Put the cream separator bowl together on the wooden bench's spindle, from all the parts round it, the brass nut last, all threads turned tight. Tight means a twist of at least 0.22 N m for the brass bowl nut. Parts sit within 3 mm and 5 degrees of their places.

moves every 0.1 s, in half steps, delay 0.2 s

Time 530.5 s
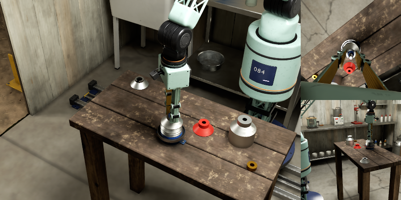C539 R517750533500600501476500597041e574581592

R500502500
hold
hold
R500502500500500500514
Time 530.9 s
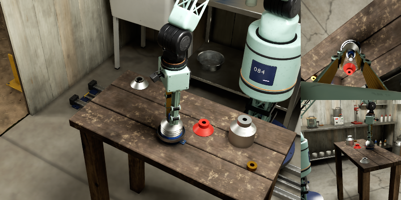C539 R517751534500600500476500597041e574581592

hold
hold
hold
hold
hold
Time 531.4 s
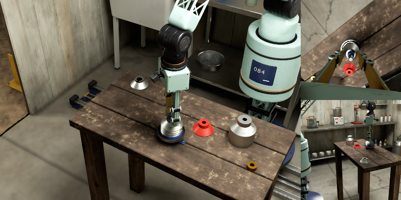C539 R517751534500600500476500597055e574581592

R500486500500502500504
R500460500500504500500
R500428502500516500500
R499400504500536500500
R492406522500548500500
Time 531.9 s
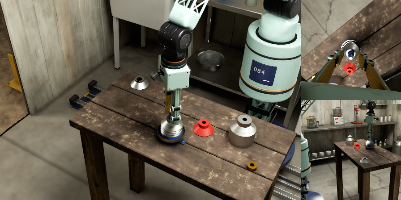C539 R517745534500600500479500598059e577577596

R482438548500548500500
R469486577502550498500
R461520601502558498500
R456540614502564498500
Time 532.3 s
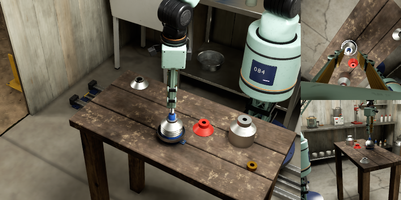C539 R515729538499600499508501600059e581570603

R456546618502564500500
R456546618502564500500
R456544616502564502500
R454544616504564501500
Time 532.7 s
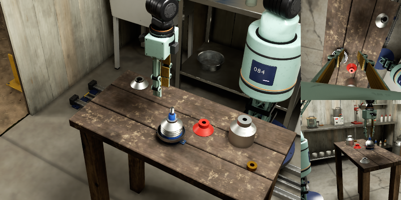C539 R506737565501600499557500582059e571569617

R456544616504566501500
R456546618504566501500
R456546618504564501500
R456546616504564501500
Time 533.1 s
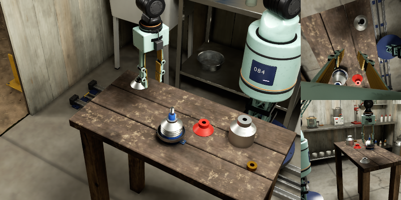C539 R496747590501600499589500545059e561572628

R456546614504564501500
R465544596502552502500
R473544566503532504500
R486536535505514503500
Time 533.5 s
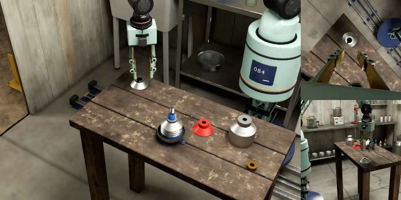C539 R488755612501600499600499504059e552575637

R494524513
R501512504504500501500
hold
hold
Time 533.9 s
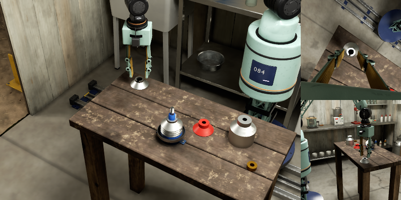C539 R484763622501600499599499488059e546580641

hold
R500518498
R500532500
R500530500
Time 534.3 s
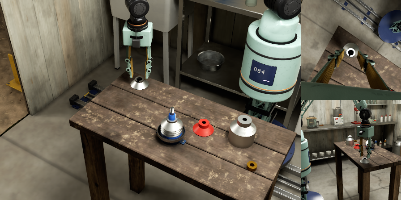C539 R484763622500600500599500488059e546580641

R502514500
R502506500
hold
hold
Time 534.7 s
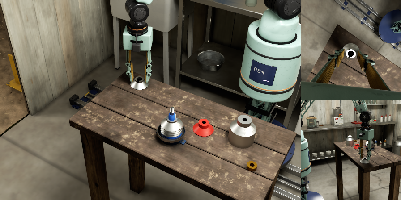C539 R484769622500600500599500488059e542583640

R498498500500500500474
R498500500
R500500500
hold
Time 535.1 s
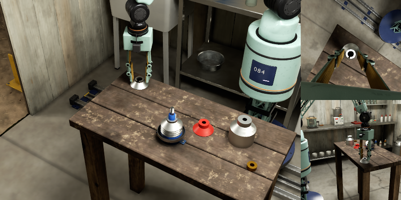C539 R484769622500600500599500488059e542583640

hold
hold
hold
hold
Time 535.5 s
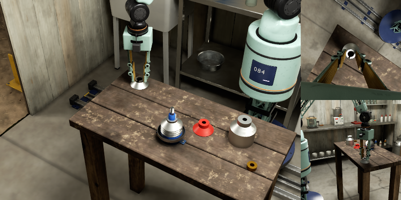C539 R484768622500600500599500488042e542583640

R500476498500498500500
R501446494500492500500
R510412476500468500500
R518400454500442500500
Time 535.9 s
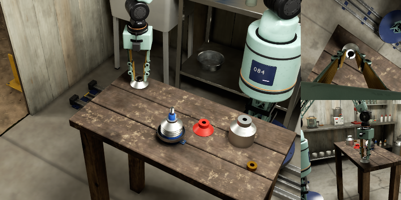C539 R484765622500600500599500489042e544582640

R529410426502430500500
R537432402500426498500
R541454387500424498500
R544462382499424496500
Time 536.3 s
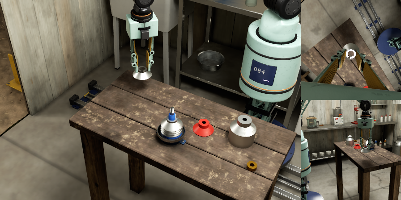C539 R490744606499600501592501538042e561569635

R547466378497424496500
R545468378498424498500
R545466380496426499500
R545468378495426497500
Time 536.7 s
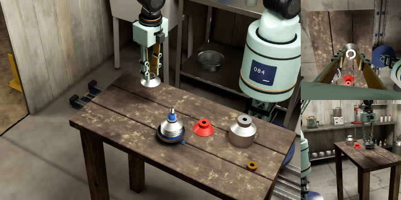C539 R499737584499600502562499578042e568568626

R545468380497424496500
R545468378497424496500
R545468380498426498500
R542474387496428499500
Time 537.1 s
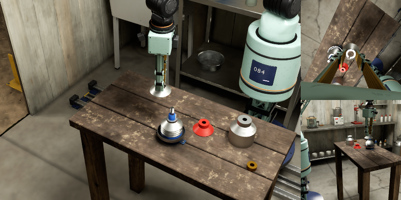C539 R509729555500600502503498600042e578568611

R534498408496438499500
R523526437495452497500
R512548465495468497500
R504556489496480499500
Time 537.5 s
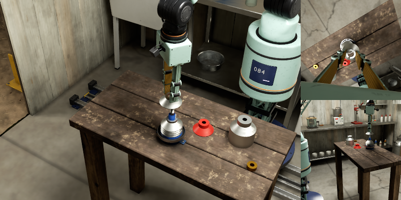C539 R517728535500600502458498591042e582571601

R500542500496490501500
R498524502
hold
hold
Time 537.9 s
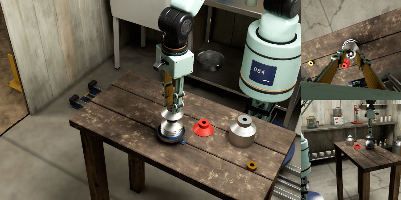C539 R517737534500600500449500586042e579574598

hold
R500516500
R500534500
R500540500
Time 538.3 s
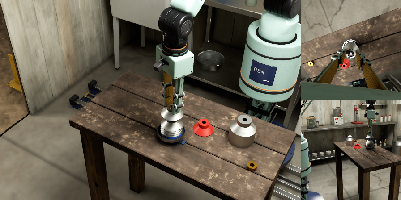C539 R517738534500600500449500586042e579575597

R500532500
R500528500
R500526500
R500518500
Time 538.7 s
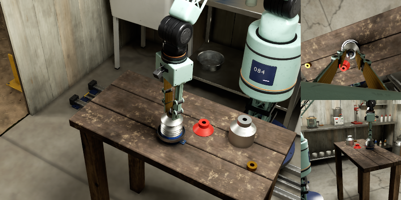C539 R517745534500600500449500586042e576578595

R500510500
hold
hold
R500502500500500500512
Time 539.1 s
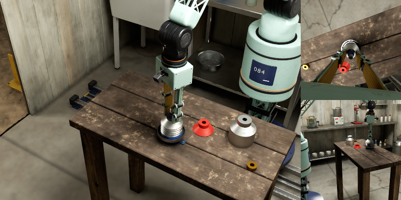C539 R517748534500600500449500586042e575580594

hold
hold
hold
R500494500500500500506
R502474500
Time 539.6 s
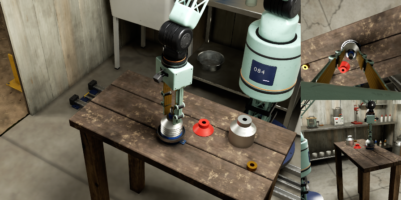C539 R517748534500600500449500586054e575580593

R507452503
R528454509
R552476517
R578518527
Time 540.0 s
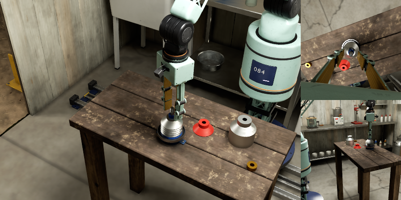C539 R519742534499600500449500586060e577577596

R595550532
R604568534
R599568533502498498500
R574558525
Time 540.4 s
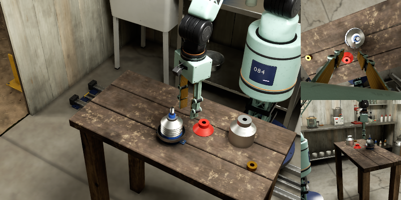C539 R536748540499600499449500586060e585571597

R543550515
R520532509
R507518505
R500506500
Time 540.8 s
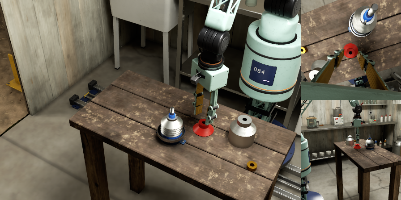C539 R551760544499600500448500586060e588573592

hold
R500500500
hold
R500504500
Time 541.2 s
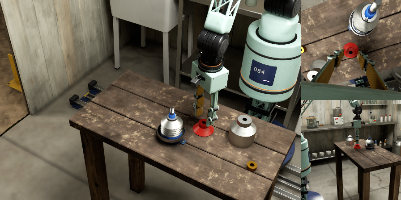C539 R551761545500600500448500586060e587574591

R500522500
R500538498
R500536498
R500520500
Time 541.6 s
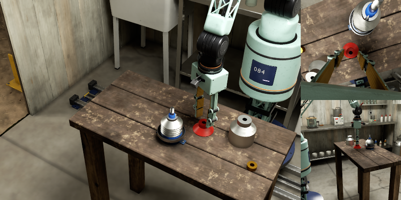C539 R551765544500600500448500586060e585577588

R500508500
hold
hold
R500498500500500500473
